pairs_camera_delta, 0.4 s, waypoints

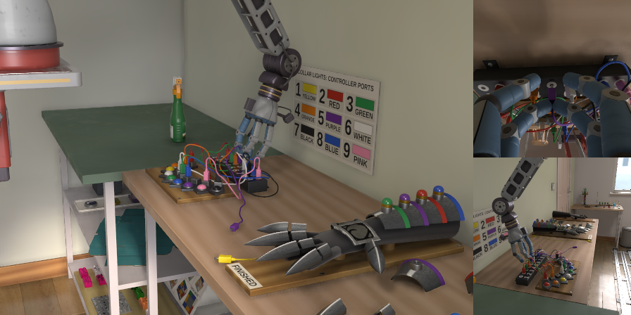R 28 -13 1508, -35 93 7, 41 22 -89, 26, tips 18 -21 147, 18 21 147, -18 8 144, -18 -8 145. Base. Camera 451, 1 -96 -26

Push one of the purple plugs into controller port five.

position x=-1 y=+11 z=+2 rotation rx=+0.1 ry=+0.0 rz=+0.0 thumb thumb_x=+0 thumb_y=+0 thumb_z=+0 index index_x=+0 index_y=+1 index_z=+0 middle middle_x=-1 middle_y=-10 middle_z=-5 ring ring_x=-2 ring_y=+10 ring_z=-4 | base forward=+0 left=+0 turn_left=+0.0
